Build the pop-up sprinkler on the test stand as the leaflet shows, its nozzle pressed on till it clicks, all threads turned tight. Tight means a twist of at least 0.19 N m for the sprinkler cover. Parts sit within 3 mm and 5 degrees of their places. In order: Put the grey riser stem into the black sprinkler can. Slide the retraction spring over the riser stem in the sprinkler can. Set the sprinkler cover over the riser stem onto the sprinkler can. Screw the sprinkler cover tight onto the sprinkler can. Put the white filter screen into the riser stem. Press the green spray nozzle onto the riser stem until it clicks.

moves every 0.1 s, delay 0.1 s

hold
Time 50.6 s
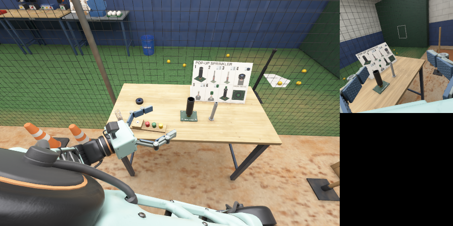C547 R495598333582506557557492418138e477527250

hold
Re503497508
hold
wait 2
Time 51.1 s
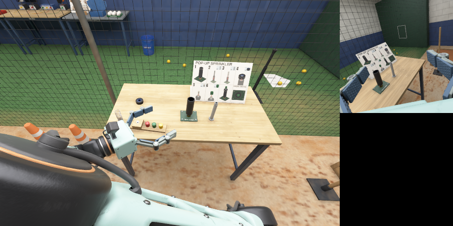C547 R495599333582506557557492418138e478526252

hold
B501502500
B503506500
B506511500
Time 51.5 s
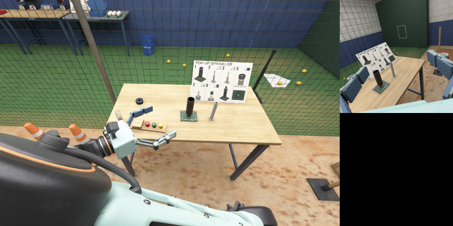C547 R495599333582506557557492418138e477526253

B509516500
B512521500
B514525500
B516528501
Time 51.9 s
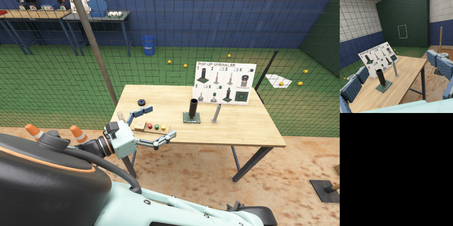C547 R495599333582506557557492418138e476526253

B517531501
B518533500
B519535500
B521536500
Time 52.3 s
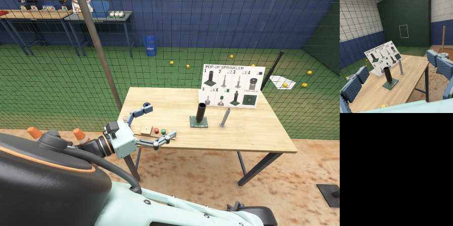C547 R495599333582506557557492418138e476526254

B521536501
B521537501
B520536500
B519534500
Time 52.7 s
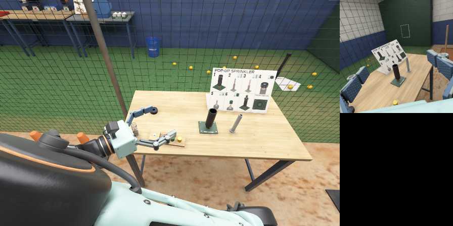C547 R495599333582506557557492418138e476526254

B518532500
B516530500
B515527500
B513524501
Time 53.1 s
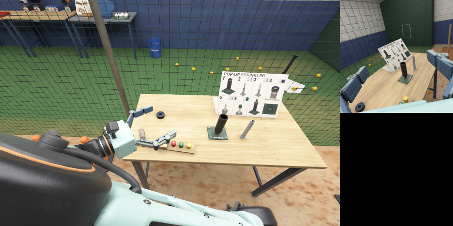C547 R495599333582506556557492418138e477526253

B511519501
B508515500
B506510500
B503506500
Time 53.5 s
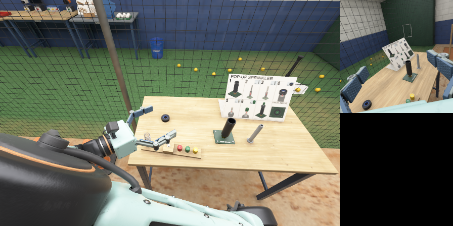C547 R495599333582506556557492418138e477526252

hold
hold
hold
hold
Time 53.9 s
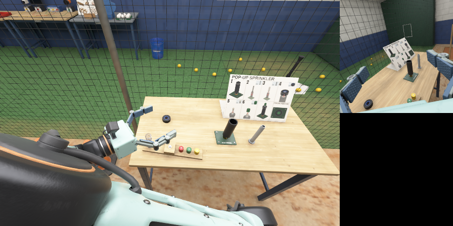C547 R495599333582506556557492418138e478526252

hold
hold
R508503505497501501460
R518507510494503503460
R529511517490504504460
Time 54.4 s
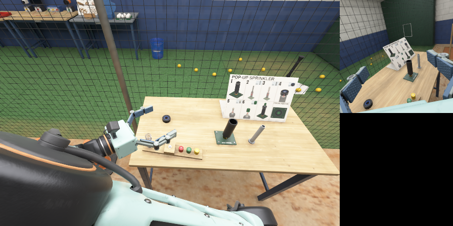C547 R498599334583509555556490418134e480525255

R536514520487505505460
R541517521486505507460
R544518520485505509460
R545519518485504510469
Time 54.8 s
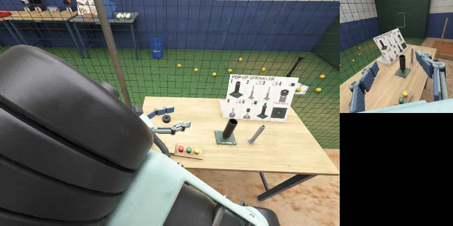C547 R514606343585526545551479417081e488519264

R545520517486503511500
R546520516488502512500
R546519514489501513500
R546518513490499513500
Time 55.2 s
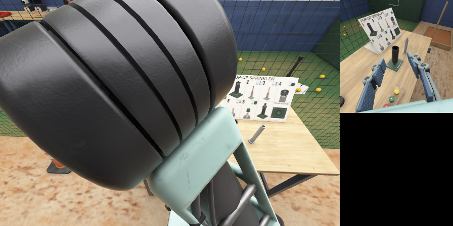C547 R535615350581548534551471419058e501513272

R547518513491498513500
R547518513493496513500
R547517514495494513500e527492506
R547515513497493512500
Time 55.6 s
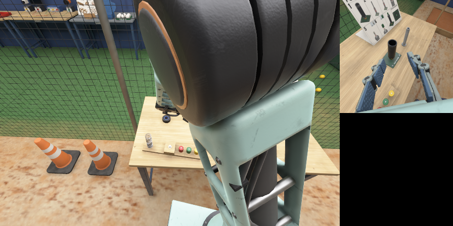C547 R556623355568567529560471425058e513509276

R547514514498491510500
R548513513498489509500
R548512509498489507500
R549511502499489507500
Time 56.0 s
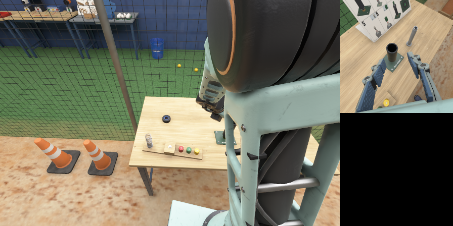C547 R577630360553578534573479435058e524509281

R548510497499490506500
R540505493500492505500
R528501491500495503500
R522500490500496502500
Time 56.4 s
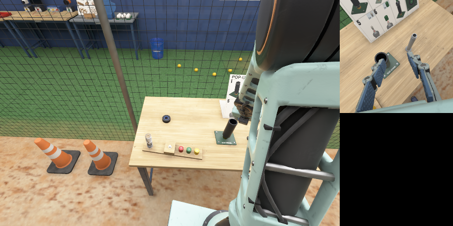C547 R595633358541582540583485446058e535508283

R522501491500497502500
R522500491501497502500
R520498491502497502500e525497487
R517497490502496502500e526497484
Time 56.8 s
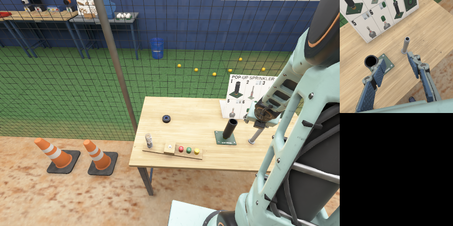C547 R604634354536583542586488450058e546507279

R519497490502496501500e525498483
R519498489502497501500e522499485
R524497488503494502500e518500489
R532497486506489502500
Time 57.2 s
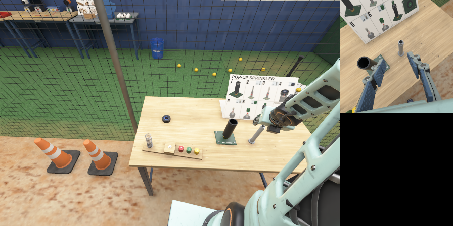C547 R612632350531582547589492455058e555506273

R529502489507485503500
R521507499507484502500
R511516511505487501500
R506523520503493501500
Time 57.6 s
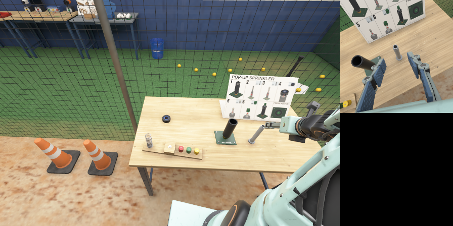C547 R622634347516578560597499475058e567510277

R505524520
R503519515
R501511509
hold
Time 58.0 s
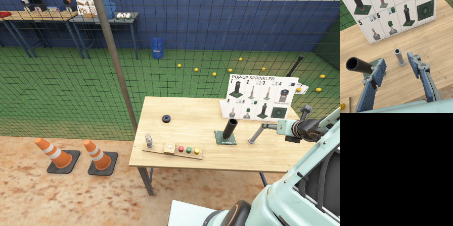C547 R624643355513577562598500479058e573516285

hold
hold
R500500500
R501502501
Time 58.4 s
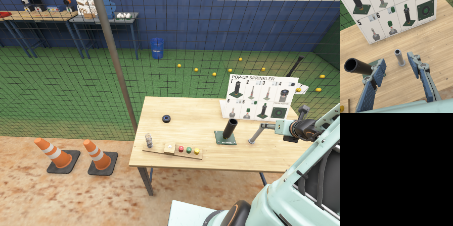C547 R624644355513577562598500479058e574516285

R502507502500499500500
R504512505
R505518508
R505521512
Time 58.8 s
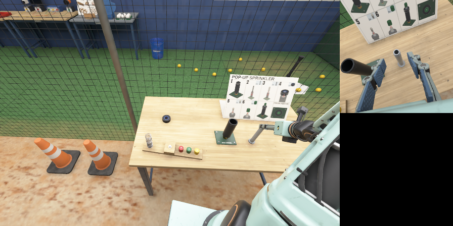C547 R626649357513577562598500480058e577519289

R504521515
R503520515
R503518514
R503514512
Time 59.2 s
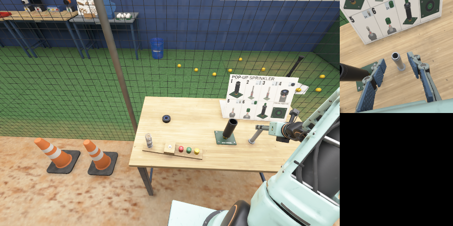C547 R627658364513577562598500480058e582526296

R502510509
R501507506
hold
hold
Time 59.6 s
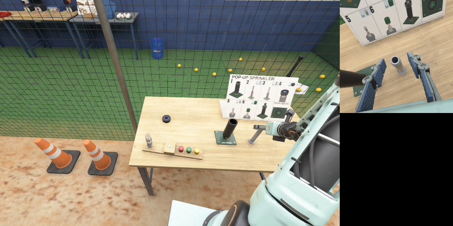C547 R628661366513577562598500480058e583529299

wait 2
R500500500500500500460
R500500500500500500460
R500500500500500500460
R500500500500500500460
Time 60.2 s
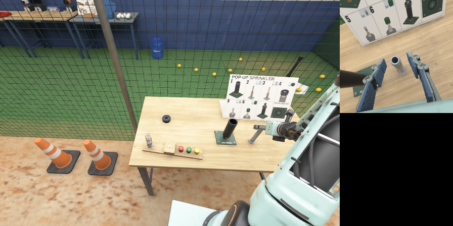C547 R628661366513577562598500480047e583529299

R500500500500500500468
hold
hold
hold
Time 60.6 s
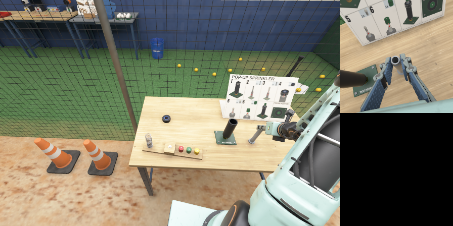C547 R628661366513577562598500480021e583529299

R500498500
R500491500
R499482500500499500500
R496470502500497500500
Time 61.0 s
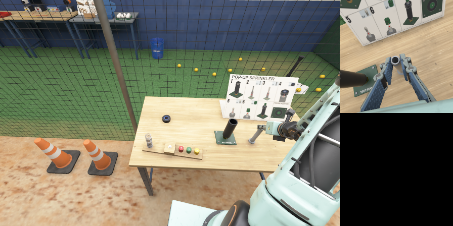C547 R628658366513577562598500480021e581527297

R491460505500496500500
R483454509500494500500
R477454511500493500500
R473454514500493500500
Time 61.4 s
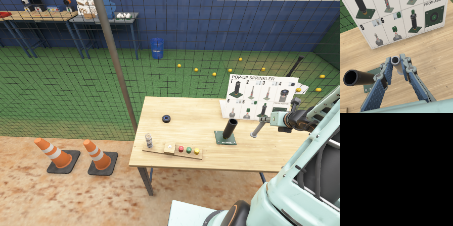C547 R623641369508577563599500487021e572516288

R470456515500493500500
R467458515500493500500
R465461514500493501500
R464467511501493501500
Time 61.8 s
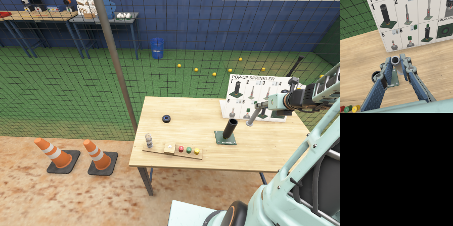C547 R609622376502577563600499498021e560509281

R466478506501494500500
R473493500500495500500
R482502497
R492504498
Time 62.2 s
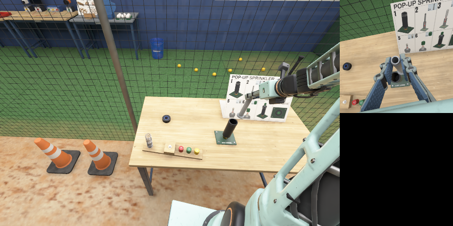C547 R596614377497577563600499505021e555507277

R498502499500499501500
hold
R500500500
R498500499
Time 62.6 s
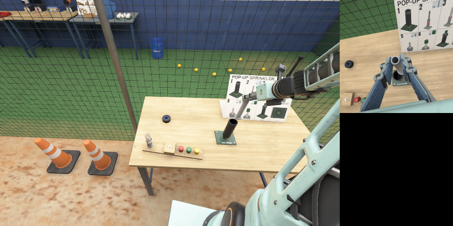C547 R595615377496577563600500506021e555507277

R491503494
R486506490500500499500
R487506491
R491506494499500500500
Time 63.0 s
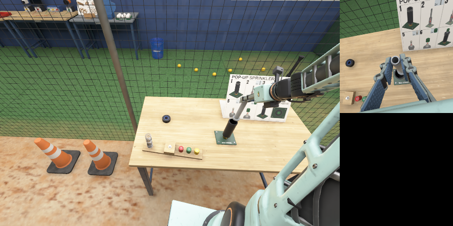C547 R591617374497577564600499506021e553506274

R496508498
R499509500
R500509500
R500507499
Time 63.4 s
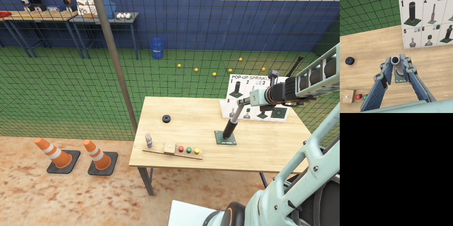C547 R589620373496578563600500506021e554506275

hold
R501501500
hold
hold
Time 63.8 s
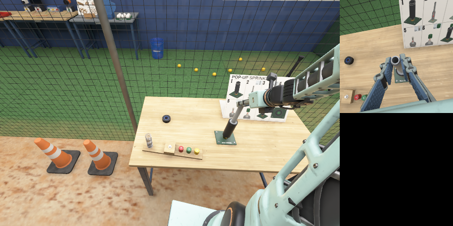C547 R589622373496578563600500507021e554507276

R500510500
R500521500
R501531500
R500535500
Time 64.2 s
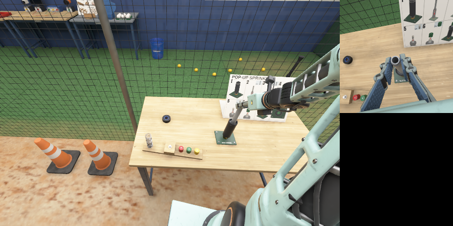C547 R589628373496577563600500506021e558509281

R500538499
R500537499
R500532500
R500524500
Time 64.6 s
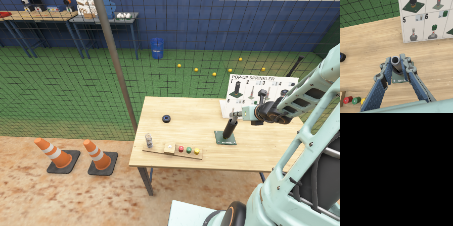C547 R589644373496577563600500506021e565515291

R500516500
R500509500
hold
R500503499
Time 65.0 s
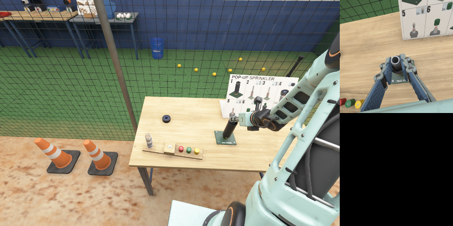C547 R589650374496577564600499506021e566518295

hold
hold
R500500500500500500500
hold
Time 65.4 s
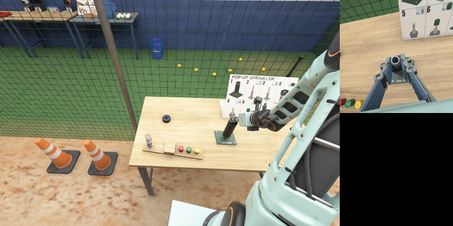C547 R589650373496577564600499506021e566518295

hold
hold
R500500500500500500540
hold
hold
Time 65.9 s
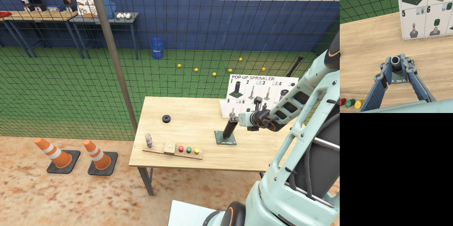C547 R589650373496577564600499506025e566518295

hold
hold
hold
R501497498
